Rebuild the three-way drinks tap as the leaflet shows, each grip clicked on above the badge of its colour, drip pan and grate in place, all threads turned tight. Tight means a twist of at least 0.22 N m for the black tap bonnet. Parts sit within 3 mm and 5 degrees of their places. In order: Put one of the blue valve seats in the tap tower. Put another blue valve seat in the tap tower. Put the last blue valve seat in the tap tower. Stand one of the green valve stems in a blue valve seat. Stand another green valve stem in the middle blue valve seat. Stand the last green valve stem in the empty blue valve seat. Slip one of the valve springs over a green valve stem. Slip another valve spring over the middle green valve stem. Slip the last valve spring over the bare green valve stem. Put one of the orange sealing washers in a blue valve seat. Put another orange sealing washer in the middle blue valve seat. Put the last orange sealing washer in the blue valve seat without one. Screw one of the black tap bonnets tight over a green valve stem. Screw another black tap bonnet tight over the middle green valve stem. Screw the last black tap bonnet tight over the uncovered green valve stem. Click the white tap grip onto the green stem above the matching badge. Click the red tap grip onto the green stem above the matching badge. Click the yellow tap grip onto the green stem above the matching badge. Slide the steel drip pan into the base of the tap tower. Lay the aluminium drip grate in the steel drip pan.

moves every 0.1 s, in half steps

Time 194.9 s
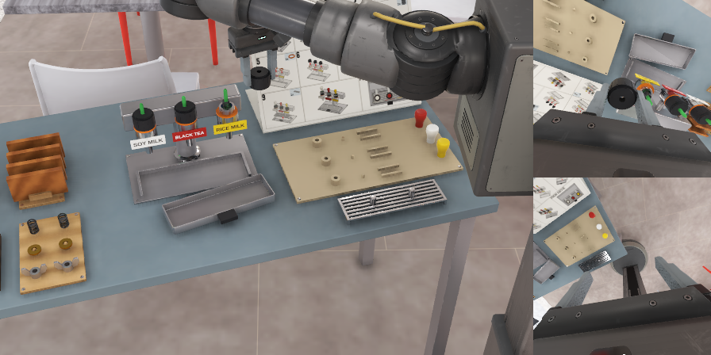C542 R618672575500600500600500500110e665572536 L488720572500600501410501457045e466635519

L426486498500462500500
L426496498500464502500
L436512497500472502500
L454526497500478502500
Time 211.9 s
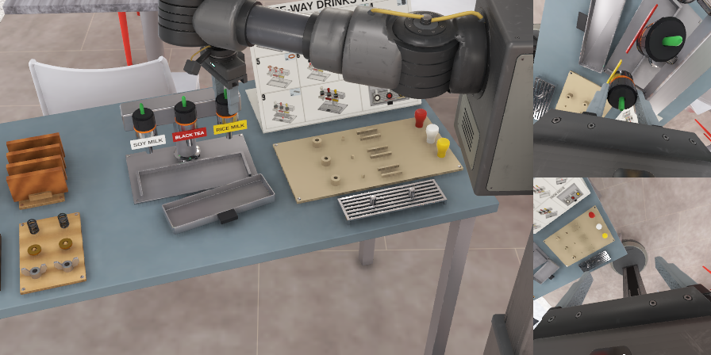C542 R618672575500600500600500500110e665572536 L471736572501600500452500588044e464646515

L498500500500608502500
L498500500502606500500
L498500500502608500500
Re500502500 L498500500502608500500e500490500
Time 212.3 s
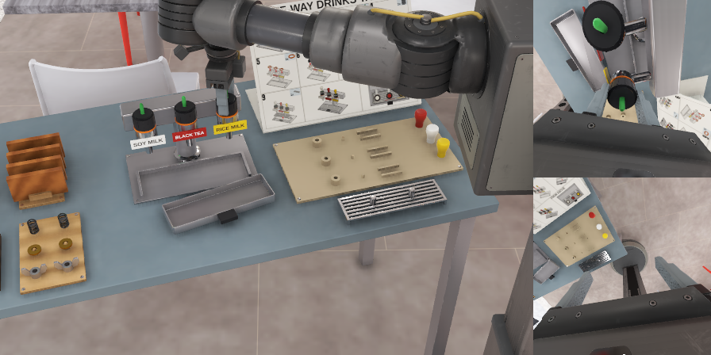C542 R618672575500600500600500500110e665572536 L471736571501600500529500596044e464646515

L498500500502608502500
L498500500502608502500
L498498500502608500500
L498498500500606500500
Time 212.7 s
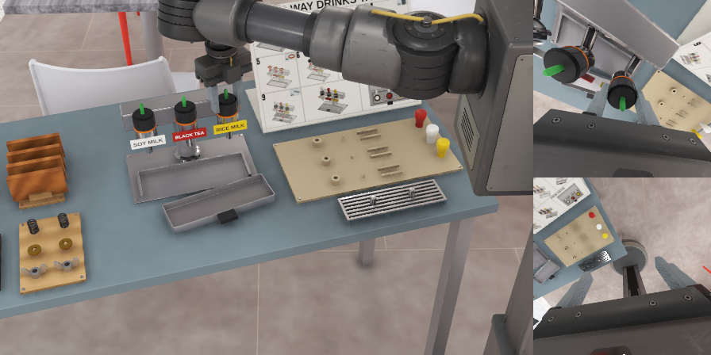C542 R618672575500600500600500500110e665572536 L471736571500600500589500545044e464644516

L500498500500608500500e502490502
L500498500500608500500
L500498500500608500500
L500498500500606500500
